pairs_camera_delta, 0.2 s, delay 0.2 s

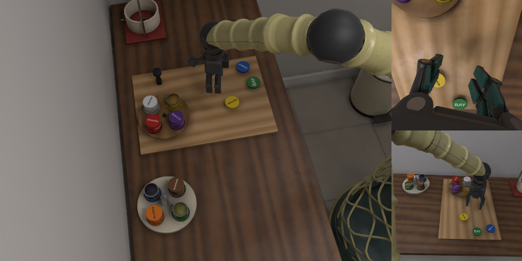R 66 -174 1543, 5 50 87, 11 -86 49, 64. Base. Camera 1341, -5 -50 -87

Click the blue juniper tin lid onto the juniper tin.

position x=+70 y=-53 z=+46 rotation rx=+0.7 ry=+4.5 rz=+7.2 | base forward=+0 left=+0 turn_left=+0.0
